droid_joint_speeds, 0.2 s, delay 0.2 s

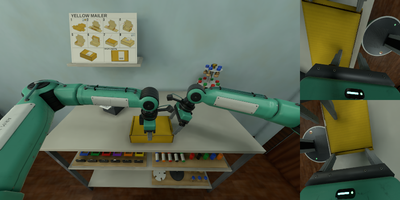R joints 92 48 -88 116 100 -73 -23, 511 -126 878, 0 35 -94, 100 1 0, 96. L joints 98 21 -92 114 95 -88 4, 455 0 879, 3 0 -100, -100 -1 -3, 50. Torso joints 490. Base. Head 0 35. Camera 142 -1 1299, 82 0 -57, 0 -100 0

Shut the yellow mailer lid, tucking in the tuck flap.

[0.00, 0.00, 0.00, 0.00, 0.00, 0.00, 0.00, 0.13, 0.00, 0.01, 0.00, 0.00, 0.00, 0.00, 0.00, 0.55, 0.000, 0.000, 0.000, 0.00, 0.00, 0.00]
